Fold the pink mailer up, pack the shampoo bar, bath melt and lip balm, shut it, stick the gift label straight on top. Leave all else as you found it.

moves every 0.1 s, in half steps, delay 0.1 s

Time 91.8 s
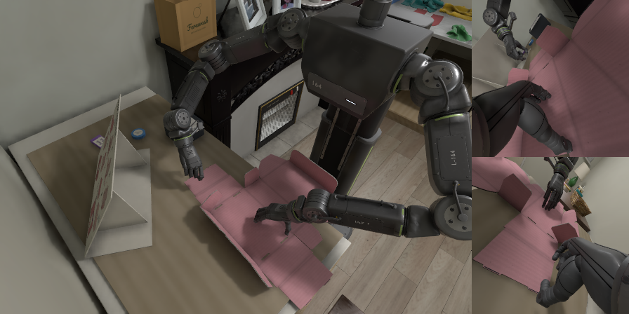C547 R470694409500600493554494416025t513513591i513566591m505537562r492534556l482533550e486630494 L532701362488598487581502442081t514509602i517416606m503411606r490410603l476412586e621634328

R528494516489480484500 Li501507501
hold
hold
Li501508502
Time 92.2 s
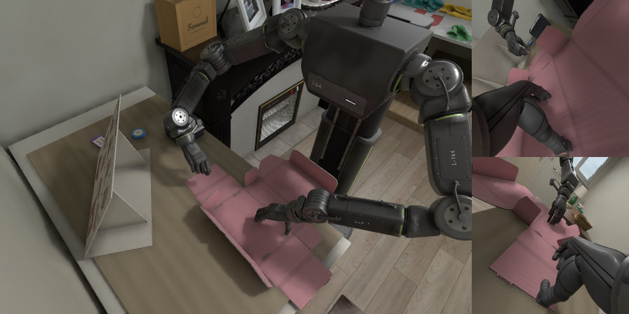C547 R474693411508599489560486421025t513513591i513566591m505537562r492534556l482533550e487631495 L532701362488598487581502442081t514509602i517416605m503411606r490410603l476412586e620634328

hold
hold
hold
R495518508
R490538515501500498500 Li502507501
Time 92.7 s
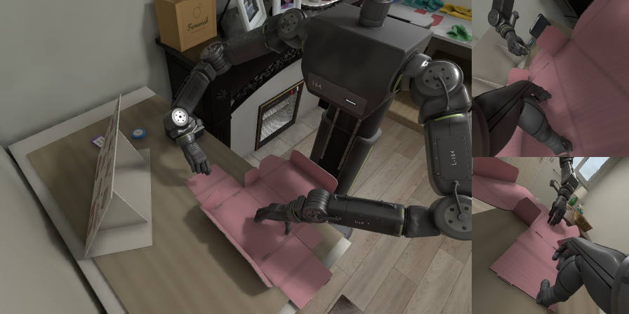C547 R474693411508599489560486421025t513513591i513566591m505537562r492534556l482533550e487631495 L532701362488598487581502442081t514509602i517417606m503411606r490410603l476412586e620634328

R487552520 Li502506501
R487556520
R491550513
R497542505
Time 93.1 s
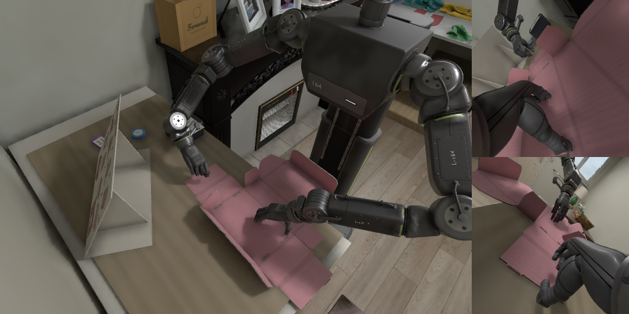C547 R472701414509599489560486421025t513513591i513566591m505537562r492534556l482533550e488635493 L532701362488598487581502442081t514509602i518416606m503411606r490410603l476412586e621634328

R502528501
hold
Li501506501
hold
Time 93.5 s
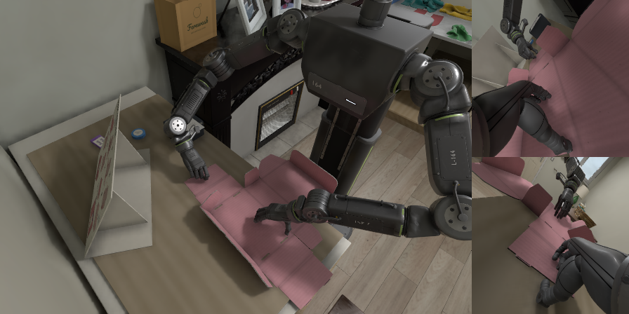C547 R472704414509599489560486421025t513513590i513566591m505537562r492534556l482533550e489636492 L532701362488598487581502442081t514509602i518416606m503411606r490410603l476412586e620634328

Li501507501
Li501508502
Li501507502
Rt501499500 Li501508502
hold
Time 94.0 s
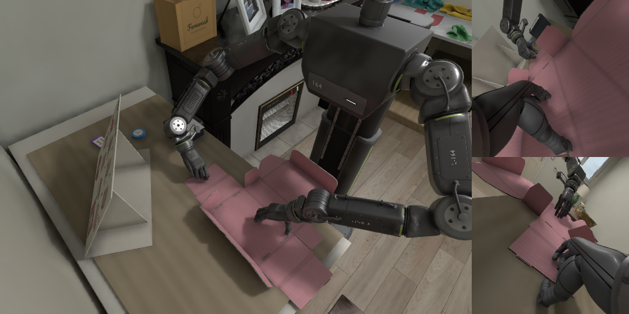C547 R472704414508599489560486421025t513514590i513566591m505537562r492534556l482533550e489636492 L532701362488598487581502442081t513509602i517417606m503411606r490410603l476412586e620634328

Rt501499501 Li502507501
Rt502499501
hold
hold
Li501508502
Li501509502
hold
Li502508501
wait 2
